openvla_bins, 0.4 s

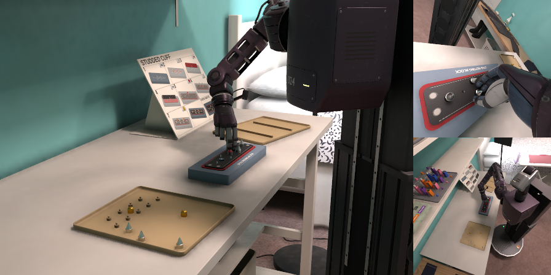R 67 23 1460, 0 96 27, 14 27 -95, 19, tips 13 24 105, 21 56 106, 5 54 105, -8 35 49, -18 35 45. Base. Camera 475, 0 -96 -27

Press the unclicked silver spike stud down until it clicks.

128 125 127 128 128 128 11 128 134 127 127 121 127 128 123 128 128 126 132 129 126 133 128 128 128
